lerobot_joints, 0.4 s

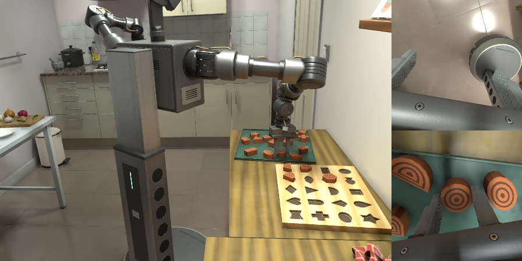R joints 83 67 -114 118 -63 -17 90, 363 -433 816, 0 0 -100, -73 69 0, 41. L joints -12 123 7 118 -68 25 129, 371 517 1097, 0 0 -100, 0 -100 0, 110. Torso joints 759. Base. Camera -939 -1059 1433, 71 62 -34, 65 -76 -5
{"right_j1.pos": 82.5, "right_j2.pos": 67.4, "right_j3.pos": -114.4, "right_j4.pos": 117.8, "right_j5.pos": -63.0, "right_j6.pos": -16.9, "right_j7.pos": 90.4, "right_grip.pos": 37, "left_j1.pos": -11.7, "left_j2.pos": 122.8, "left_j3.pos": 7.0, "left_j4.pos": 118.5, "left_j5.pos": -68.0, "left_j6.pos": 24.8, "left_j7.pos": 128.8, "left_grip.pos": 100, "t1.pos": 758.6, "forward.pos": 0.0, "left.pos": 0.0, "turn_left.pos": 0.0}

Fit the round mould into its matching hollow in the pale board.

{"right_j1.pos": 87.7, "right_j2.pos": 70.6, "right_j3.pos": -112.0, "right_j4.pos": 121.6, "right_j5.pos": -69.5, "right_j6.pos": -13.2, "right_j7.pos": 92.1, "right_grip.pos": 28, "left_j1.pos": -11.7, "left_j2.pos": 122.8, "left_j3.pos": 7.1, "left_j4.pos": 118.5, "left_j5.pos": -68.0, "left_j6.pos": 24.8, "left_j7.pos": 128.9, "left_grip.pos": 100, "t1.pos": 758.6, "forward.pos": 0.1, "left.pos": 0.0, "turn_left.pos": 0.0}
